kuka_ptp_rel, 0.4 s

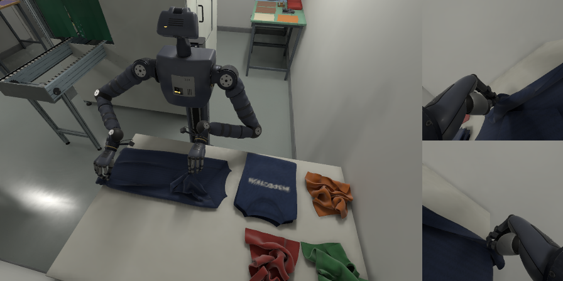R joints 19 60 -44 113 -10 -44 77, 569 -298 876, 51 -1 -86, 86 -2 51, 0, tips 15 43 125, 22 54 127, 3 50 125, -13 47 122, -28 49 109. L joints 14 34 -46 135 -22 -75 57, 484 126 936, 54 -1 -84, -84 2 -54, 0, tips 12 -50 121, 22 -51 126, 4 -55 125, -13 -47 122, -28 -49 109. Torso joints 703. Base. Camera 989 329 1767, -64 -14 -75, -20 98 -1

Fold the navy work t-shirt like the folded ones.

R: PTP_REL {A1 -7.59, A2 -1.00, A3 2.94, A4 0.32, A5 -15.69, A6 1.86, A7 9.45}
L: PTP_REL {A1 -12.35, A2 2.78, A3 -4.20, A4 -0.11, A5 -19.78, A6 7.39, A7 10.19}
L: GRIP(0.5)
L: SET_thumb({thumb_x 0.3, thumb_y 1.0, thumb_z 0.7})
